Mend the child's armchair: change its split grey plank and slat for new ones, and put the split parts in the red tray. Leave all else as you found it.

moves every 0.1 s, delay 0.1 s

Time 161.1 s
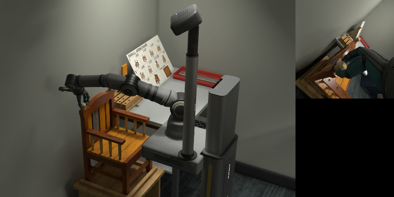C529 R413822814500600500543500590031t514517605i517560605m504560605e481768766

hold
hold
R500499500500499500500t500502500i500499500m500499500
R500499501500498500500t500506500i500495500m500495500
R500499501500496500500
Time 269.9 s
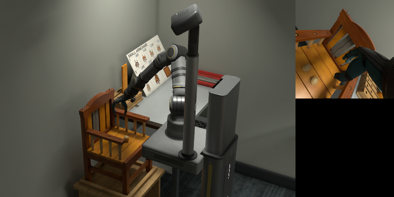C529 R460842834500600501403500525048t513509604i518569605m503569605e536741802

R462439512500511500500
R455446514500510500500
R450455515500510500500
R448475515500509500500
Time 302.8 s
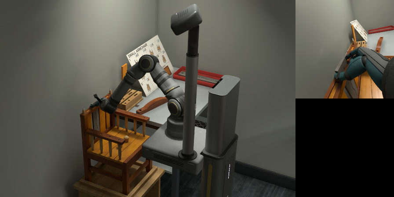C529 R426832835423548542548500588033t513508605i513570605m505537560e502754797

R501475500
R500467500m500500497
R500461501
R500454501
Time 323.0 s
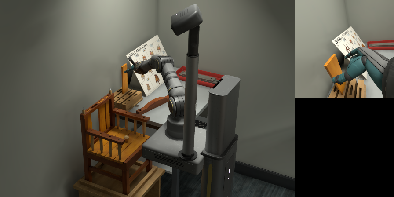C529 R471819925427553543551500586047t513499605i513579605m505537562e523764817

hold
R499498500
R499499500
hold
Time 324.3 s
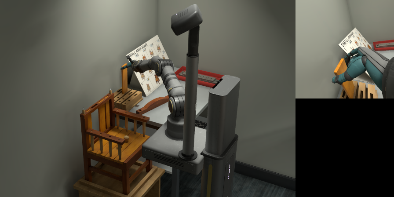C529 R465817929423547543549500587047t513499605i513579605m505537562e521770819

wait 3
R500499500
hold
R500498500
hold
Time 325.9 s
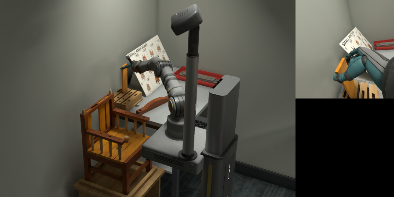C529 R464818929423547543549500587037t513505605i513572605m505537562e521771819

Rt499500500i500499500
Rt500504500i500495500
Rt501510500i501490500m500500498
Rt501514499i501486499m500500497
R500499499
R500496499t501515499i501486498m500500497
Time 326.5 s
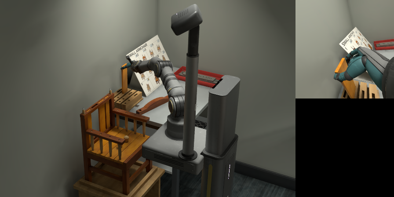C529 R464818929423547543548500587033t513507605i513569606m505537560e521771819

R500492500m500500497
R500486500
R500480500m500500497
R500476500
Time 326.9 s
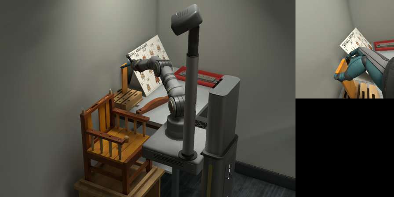C529 R464815929423547543548500587033t513507605i513569605m505537557e520770819

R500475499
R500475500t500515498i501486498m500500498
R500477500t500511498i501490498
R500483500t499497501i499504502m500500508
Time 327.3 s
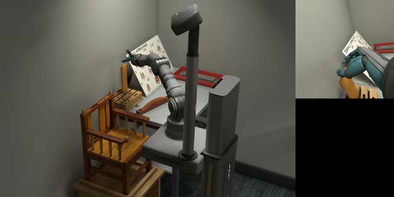C529 R464806929422546543548500588011t514522603i514554603m505537554e517766816

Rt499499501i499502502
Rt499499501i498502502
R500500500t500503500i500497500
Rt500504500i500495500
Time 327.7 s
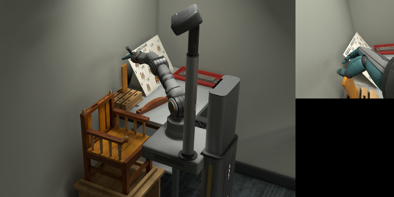C529 R464803929422547543548500588011t513523604i513555605m505536562e515765814

Rt500498500i500501500
Rt500492500i500509500
R500499500t500486500i500516500
Rt500483500i500519500
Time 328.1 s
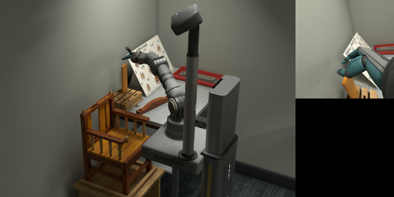C529 R464803929422547543548500587015t513520604i513557605m505537563e515765814

Rt500481500i500519500
hold
hold
hold
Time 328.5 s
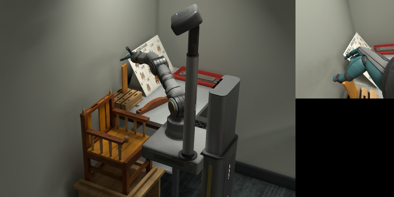C529 R464803929422547543548500587044t513501604i513578606m505537563e515765814

R501501500
R507509498500502500500
R515520494500504500500
R515530492499502500500
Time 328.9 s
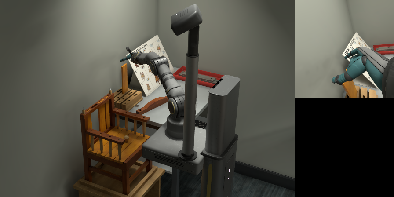C529 R466805929423546544550500587047t513499604i513579605m505537563e516765814

R510532492500498500500
R503523496500496500500
R501512498
hold
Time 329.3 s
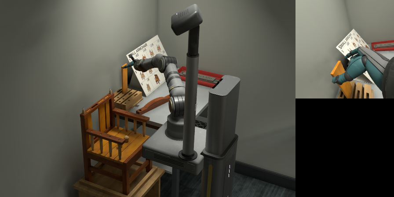C529 R469815927423547543549500587047t513499604i513579605m505537563e526765818

hold
hold
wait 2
R496502502
R493503504
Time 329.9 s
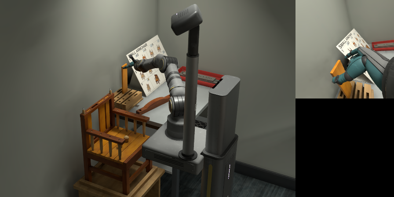C529 R469815927422547543548500588047t513499604i513579605m505537563e527766819

R491505506
R491504506
R491505506
R490504505
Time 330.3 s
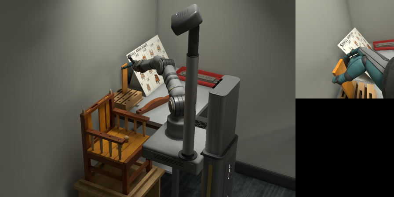C529 R466817928422547542548501588047t513499604i513579605m505537563e524769819

R493503503
hold
hold
hold
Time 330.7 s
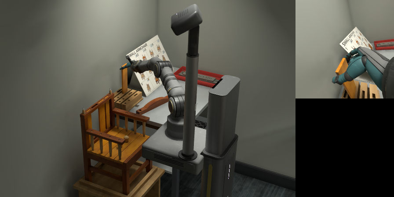C529 R464818930422547542548501588047t513499604i513579605m505537563e520772819

R500500500
Rt500504500i500498500
Rt500506500i500495500
Rt500506500
Rt500506500i500495500
Rt500505500i500495500
Rt500505500i500495500
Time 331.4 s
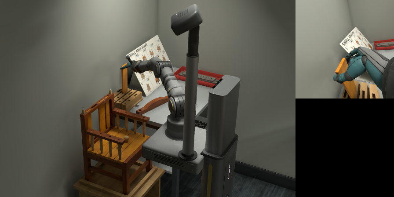C529 R464818930422547543548500588038t513505604i513574605m505537563e520772819

Ri500495500
Ri500497500
Rt500509500i500490500m500500498
Rt501516499i501484499m500500497
Rt501518498i501483498
R500500500500500499500t501520497i501482497m500500497
Rm500500497
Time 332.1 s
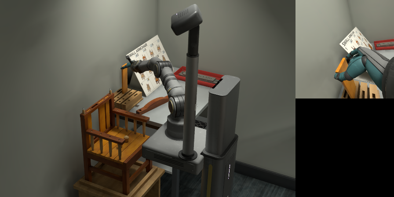C529 R464818930422547543548500588032t513508604i513570606m505537560e520772819

R500497499i502482497
R500493499t501518498m500500497
R500486499
R500480500
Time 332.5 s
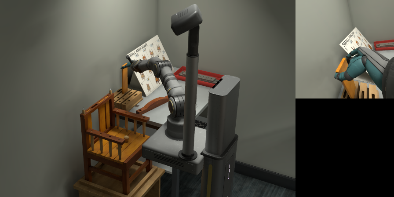C529 R464817930423547543548500588032t513509604i513570605m505537557e520771819

R499476500m500500498
R500474500
R500474500
R500476500m500501498
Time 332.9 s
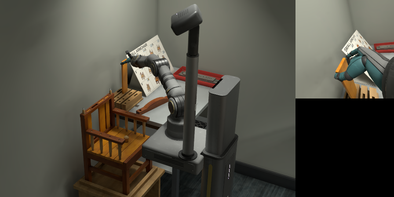C529 R464809930423547542548500588032t512509604i513569605m505537554e517768816

R500483500
hold
hold
hold
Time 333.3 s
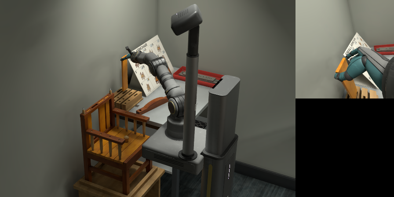C529 R464803930423547542548500588033t512509604i513569605m505538553e514766814

hold
hold
R500501499
hold
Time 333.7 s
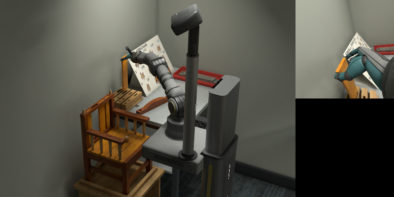C529 R464803930423547543548500588033t512509604i513569605m505538553e514766814

hold
R500500500
hold
hold
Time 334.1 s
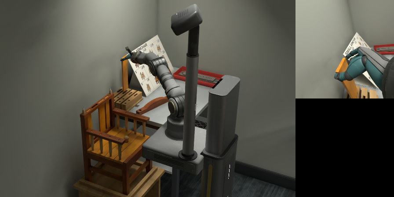C529 R464804929423547543548500588033t512509604i513569605m505538553e514766814

R501494489
R502487477
R502477461500499500500
R501473450
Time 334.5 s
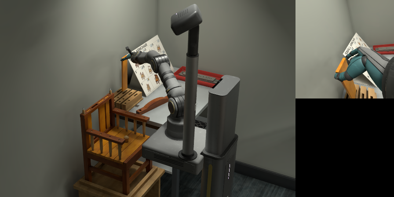C529 R465801925423547543549500587033t512509604i513569605m505538553e517761813

R499471443500498500500
R498471440500498500500
R495471441
R492471441499498500500
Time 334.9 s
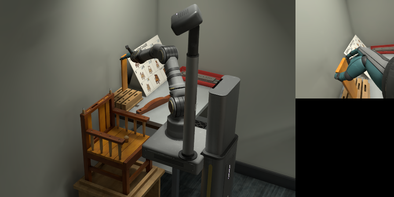C529 R465791905422547542547500588033t512509604i513569605m505538553e526744801

R489472441499498500500
R487474441
R484475442t502519498
R480476443
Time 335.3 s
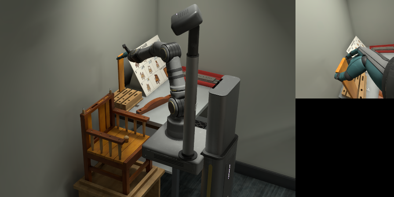C529 R461782884421547540545500589033t512509604i513569605m505538553e528733784

R476477444
R472479444
R468481446
R465483447
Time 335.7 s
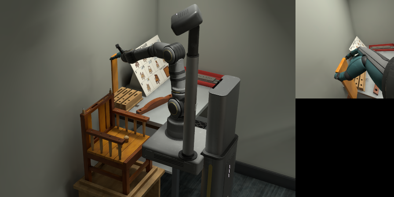C529 R452774864421547540545500589033t512509605i513569605m505538553e531729771

R461486449
R458489451500501500500
R456494455500502500500
R456499460499502500500
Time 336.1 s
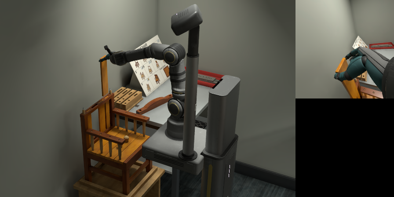C529 R439769846422547541546500589033t513509605i513569605m505538553e531728767

R464506470499502501500
R474511480500502501500
R486516491
R494517497
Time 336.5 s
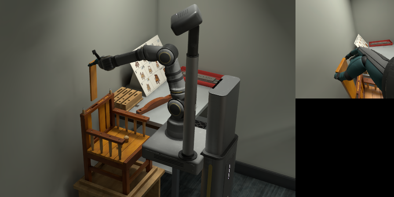C529 R427771835423547543549501587033t513509605i513569605m505538553e524730770

R499518500
R501518501
R501512501
hold
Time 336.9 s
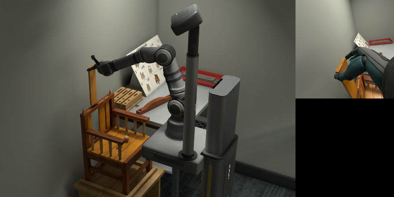C529 R426778835423546543549501587033t513509605i513569605m505538553e521731771

hold
hold
hold
hold
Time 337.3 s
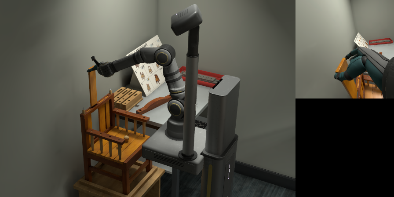C529 R426778835422546543549501587033t513509605i513569605m505538553e521731771

hold
R500499501
hold
hold
hold
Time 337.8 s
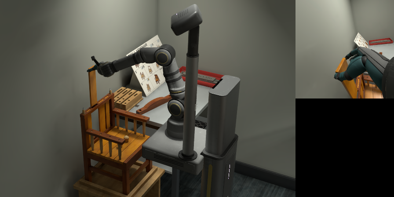C529 R426778835422546543549501587033t513509605i513569605m505538553e521731771

R501501501
R501502501
R502503501
R502503501
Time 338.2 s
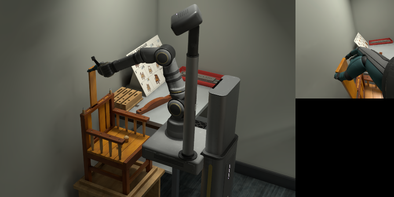C529 R426779835423546543549501587033t513509605i513569605m505538553e521731771

hold
R501502501
R500504501
R500506501
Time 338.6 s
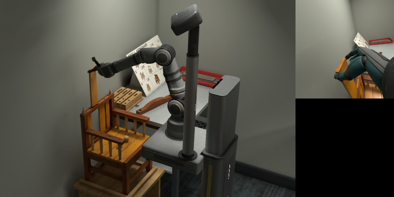C529 R427780835422546543549501587033t513509605i513569605m505538553e521731771

R500505500
hold
hold
hold
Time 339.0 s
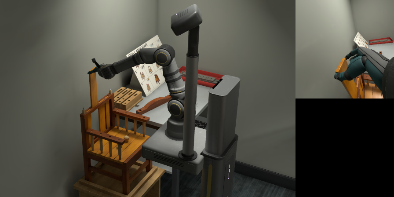C529 R426781835422546543549501587033t513509605i513569605m505538553e520731771

R500503501
R500508501
R500516501
R500522501
R500529501
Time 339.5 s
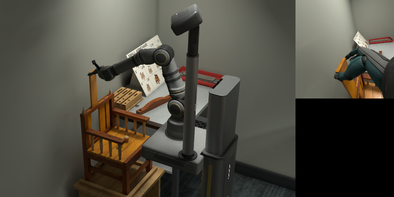C529 R426785835423546543549501587033t513509605i513569605m505538553e519732772

R500534501t503519497i501482498
R500536500e487509512
R500536500
R501536500499500500500
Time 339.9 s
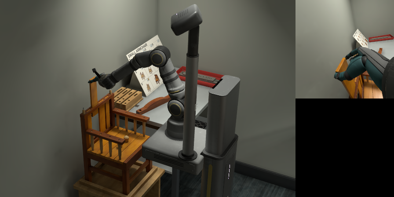C529 R426797835423546543549501587032t513509605i513570605m505538553e515734775

R500536501
R500536501
R500537501
R501537500
